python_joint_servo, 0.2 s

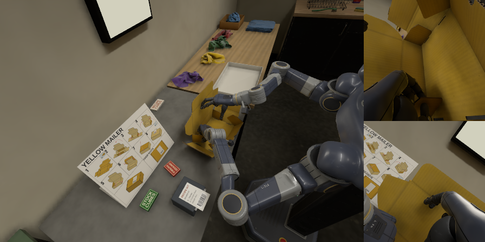R joints 18 90 -84 101 31 -69 76, 554 61 199, 43 20 -88, 85 24 46, 96, tips 15 -13 123, 24 106 124, 6 106 125, -10 40 66, -21 39 60. L joints 48 76 -93 95 63 -44 -22, 571 133 36, 43 17 -89, -41 91 -3, 0, tips 18 -37 105, 19 -51 108, 6 -46 61, -10 -43 56, -22 -42 50. Torso joints 477. Base. Camera 250 651 834, 46 -52 -72, -80 -59 -8
right.servo_j([0.310, 1.571, -1.461, 1.763, 0.543, -1.210, 1.333])
right.gripper.move(0.096)
right.move_thumb(0.015, -0.013, 0.123)
right.move_index(0.024, 0.106, 0.124)
right.move_middle(0.006, 0.106, 0.125)
right.move_ring(-0.010, 0.040, 0.066)
right.move_little(-0.021, 0.039, 0.060)
left.servo_j([0.842, 1.326, -1.619, 1.656, 1.105, -0.765, -0.384])
left.gripper.move(0.000)
left.move_thumb(0.018, -0.037, 0.105)
left.move_index(0.019, -0.051, 0.108)
left.move_middle(0.006, -0.046, 0.061)
left.move_ring(-0.010, -0.043, 0.056)
left.move_little(-0.022, -0.042, 0.050)
torso.move(0.477)
base.move(0.000, 0.000, 0.000)

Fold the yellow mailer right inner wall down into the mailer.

right.servo_j([0.288, 1.544, -1.466, 1.638, 0.535, -1.115, 1.276])
right.move_middle(0.006, 0.107, 0.125)
left.servo_j([0.839, 1.310, -1.634, 1.626, 1.117, -0.750, -0.412])
left.move_thumb(0.021, -0.057, 0.094)
left.move_index(0.024, -0.033, 0.094)
left.move_middle(0.006, -0.045, 0.062)
